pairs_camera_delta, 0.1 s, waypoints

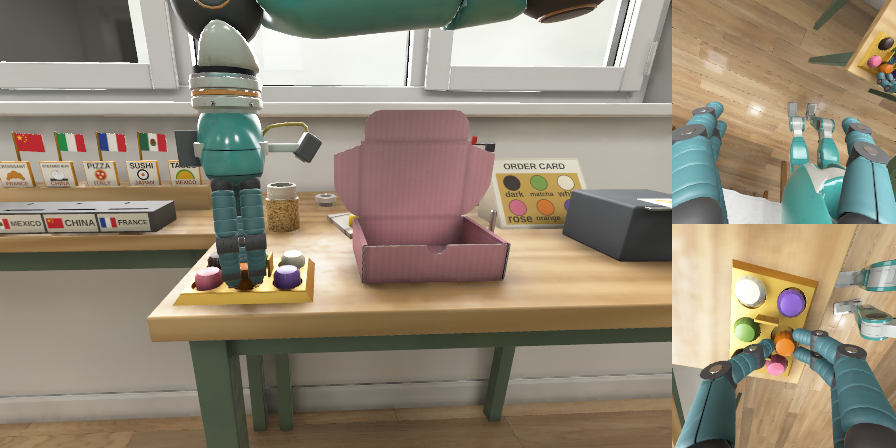R -96 41 324, 0 96 29, 31 28 -91, 20, tips 0 -19 146, 12 18 147, -12 18 146. L -327 -110 107, 0 95 31, 92 -12 38, 126, tips 0 75 145, 12 -74 147, -12 -74 147. Base. Head -23 18. Camera 171, 0 -95 -30

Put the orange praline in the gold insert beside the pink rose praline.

R: position x=+1 y=+5 z=+0 rotation rx=+0.3 ry=+0.2 rz=+0.0 grip=+2 thumb thumb_x=+0 thumb_y=-2 thumb_z=+0 index index_x=+0 index_y=+2 index_z=+0 middle middle_x=+0 middle_y=+2 middle_z=+0 | L: position x=+0 y=+0 z=+0 rotation rx=-0.1 ry=+0.0 rz=+0.0 | base forward=+0 left=+0 turn_left=+0.0
